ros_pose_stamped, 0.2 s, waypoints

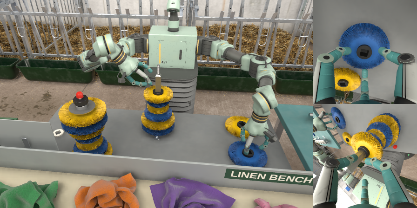R 492 -96 288, -18 62 -76, -72 -61 -33, 57, tips 0 -28 147, 7 4 147, -63 36 147. L 621 377 69, 0 0 -100, 85 -53 0, 74, tips 0 45 146, 39 -22 147, -39 -23 147. Base. Camera 1411 49 807, -82 -9 -57, -11 99 0
right_pose: {position: {x: 0.4916, y: -0.0958, z: 0.2877}, orientation: {x: -0.871, y: 0.348, z: 0.212, w: 0.274}}
right_gripper: {position: 0.0567}
right_thumb: {thumb_x: 0.0000, thumb_y: -0.0282, thumb_z: 0.1468}
right_index: {index_x: 0.0070, index_y: 0.0044, index_z: 0.1466}
right_middle: {middle_x: -0.0629, middle_y: 0.0361, middle_z: 0.1466}
left_pose: {position: {x: 0.6207, y: 0.3774, z: 0.0690}, orientation: {x: 0.876, y: 0.483, z: -0.001, w: 0.001}}
left_gripper: {position: 0.0741}
left_thumb: {thumb_x: 0.0000, thumb_y: 0.0453, thumb_z: 0.1464}
left_index: {index_x: 0.0390, index_y: -0.0225, index_z: 0.1466}
left_middle: {middle_x: -0.0387, middle_y: -0.0227, middle_z: 0.1465}
base: {forward: 0.0000, left: 0.0000, turn_left: 0.000}

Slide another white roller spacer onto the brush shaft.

right_pose: {position: {x: 0.5000, y: -0.1186, z: 0.2950}, orientation: {x: -0.874, y: 0.349, z: 0.208, w: 0.268}}
right_thumb: {thumb_x: 0.0000, thumb_y: -0.0284, thumb_z: 0.1465}
right_index: {index_x: 0.0066, index_y: 0.0043, index_z: 0.1465}
right_middle: {middle_x: -0.0628, middle_y: 0.0361, middle_z: 0.1465}
left_pose: {position: {x: 0.6208, y: 0.3778, z: 0.0687}, orientation: {x: 0.876, y: 0.482, z: 0.001, w: 0.002}}
left_gripper: {position: 0.0736}
left_thumb: {thumb_x: 0.0000, thumb_y: 0.0454, thumb_z: 0.1464}
left_index: {index_x: 0.0381, index_y: -0.0217, index_z: 0.1467}
left_middle: {middle_x: -0.0385, middle_y: -0.0219, middle_z: 0.1469}
base: {forward: -0.0001, left: 0.0006, turn_left: 0.000}
